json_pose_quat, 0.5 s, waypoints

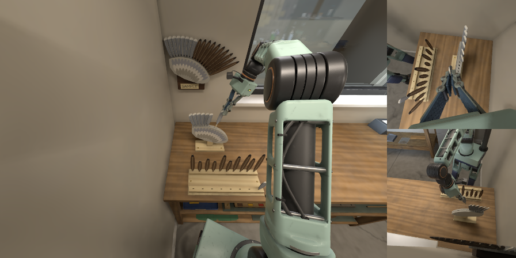R 549 237 331, -21 31 -93, 70 71 8, 2. Base. Head 24 45. Camera -5 168 737, 65 29 -71, 41 -91 0
{"arm": {"position": [0.549, 0.237, 0.331], "rotation": [0.159, -0.364, -0.911, -0.108], "gripper": 0.002}, "base": [0.000, 0.000, 0.000], "head": [0.417, 0.784]}

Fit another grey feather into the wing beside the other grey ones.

{"arm": {"position": [0.568, 0.272, 0.314], "rotation": [0.161, -0.355, -0.913, -0.117], "gripper": 0.000}}
